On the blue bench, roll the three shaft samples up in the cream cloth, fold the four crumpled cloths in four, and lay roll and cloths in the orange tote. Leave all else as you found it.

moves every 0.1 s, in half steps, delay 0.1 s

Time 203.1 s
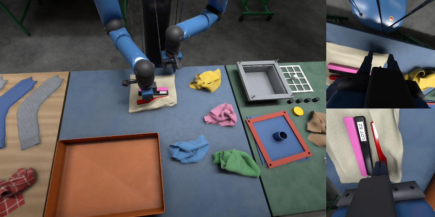C567 R490671334500600500519500402004e451624403 L519668377500600499599500514044e574620435

L501500502
hold
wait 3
R501500497500500500511
R502500495500500500521
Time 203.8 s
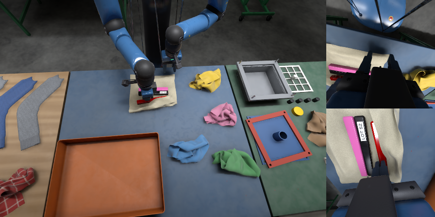C567 R490671334500600500519500402004e451624403 L519668378500600499599500513047e574619435

R501498493
R501498491500500500532
R501500491
R501500493
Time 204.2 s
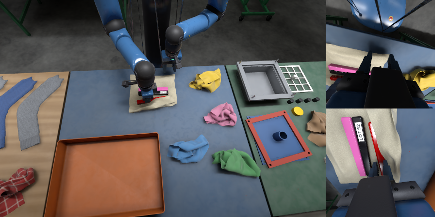C567 R490671333500600500519500402024e452624402 L519668377500600499599500513047e574619435

hold
hold
R498504501
R498510501
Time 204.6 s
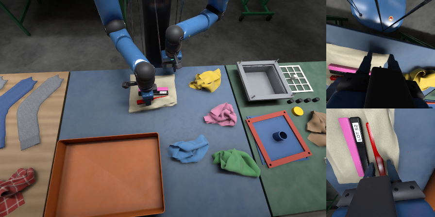C567 R490671332500600500519500402036e452624401 L519668377500600499599500513047e574619435

R500514500
R500512500
hold
R500502500
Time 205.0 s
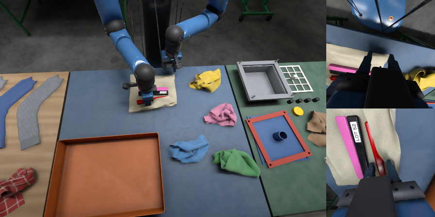C567 R490674332500600500519500402036e452624402 L519668377500600499599500513047e574619435

R500500500500500500488
hold
hold
hold
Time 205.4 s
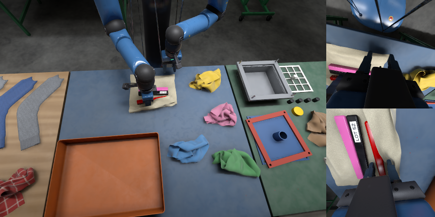C567 R490674332500600500519500402036e452624402 L519668377500600499599500513047e574619435

hold
hold
R500500500500500500476
hold
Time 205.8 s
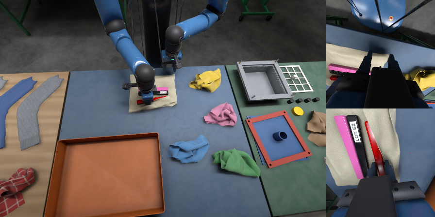C567 R490674332500600500519500402022e452624402 L519668377500600499599500513047e574619435

hold
hold
hold
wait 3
R501494502
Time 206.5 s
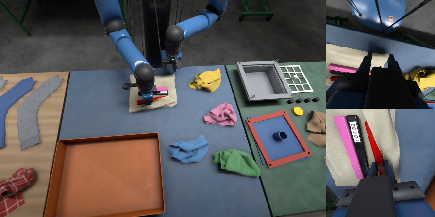C567 R490674332500600499519499402022e452624402 L519668377500600499599500513047e574619435

R500486504
R501478508
R501476513
R500482522502504499500
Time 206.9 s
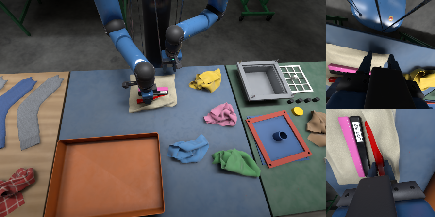C567 R490671333500600499519499402022e452624402 L519668377500600499599500513047e574619435

R501490530502508499500
R501496534501508502500
R501498534501508502500
R501500534502508499500
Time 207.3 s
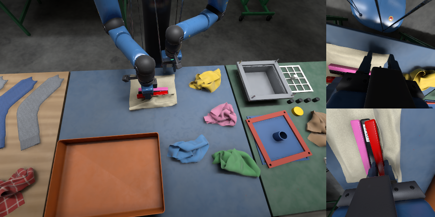C567 R490668339500600499514499401022e449624408 L519668377500600499599500513047e574619435

R502500532502506499500
R501500523502506499500
R500498515
R499498509
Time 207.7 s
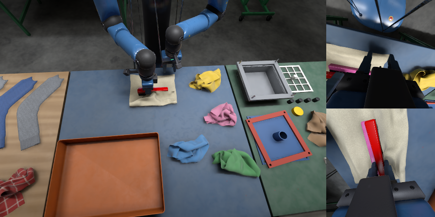C567 R491668345500600499509499400022e447625411 L519668378500600499599500513047e574619435

hold
R501500502
hold
hold
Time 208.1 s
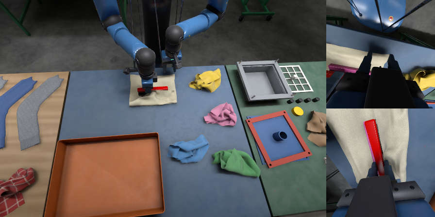C567 R491668346500600499509499400022e447625412 L519668377500600499599500513047e574619435

hold
hold
hold
hold
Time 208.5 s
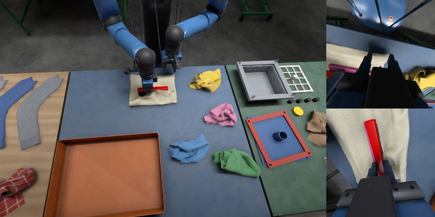C567 R491668346500600500509499400022e447625412 L519668378500600499599500513047e574619435

hold
hold
hold
hold
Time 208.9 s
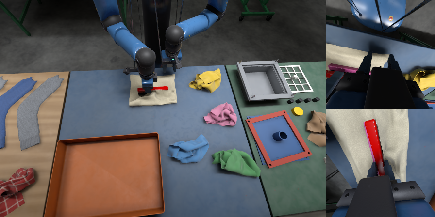C567 R491668346500600499509499400022e447625412 L519668377500600499599500513047e574619435

hold
hold
hold
hold
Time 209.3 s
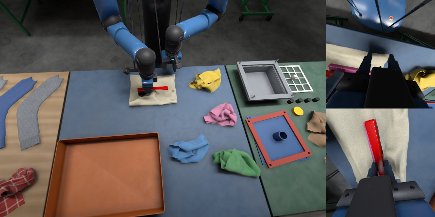C567 R491668346500600499509499400022e447625412 L519668377500600499599500513047e574619435

hold
hold
R500502500
R500506500
